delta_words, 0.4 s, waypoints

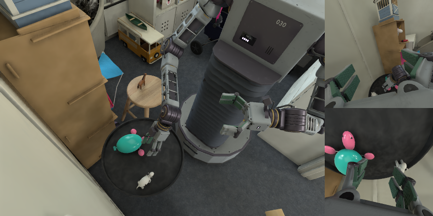R 6 923 370, -39 85 -36, 38 -21 -90, 69. L 245 537 346, -98 11 14, 14 -3 99, 112. Camera 1527, 7 83 55, 100 -8 0

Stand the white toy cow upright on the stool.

R right 11 down 2 near 123 tipaway 9 ccw 18 tipleft 9 L right 1 near 1 tipaway 0
